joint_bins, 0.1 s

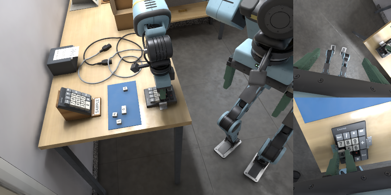R joints -21 129 42 122 101 -64 94, 440 -277 57, 0 0 -100, -57 -82 0, 16. L joints 150 15 -88 96 -63 96 -97, 432 13 271, 0 0 -100, 0 -100 0, 110. Torso joints 328. Base. Camera 787 105 663, -37 -52 -77, -73 68 -10

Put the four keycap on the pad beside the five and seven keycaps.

128 128 128 129 127 128 130 1 128 128 128 128 128 128 128 255 128 128 128 128
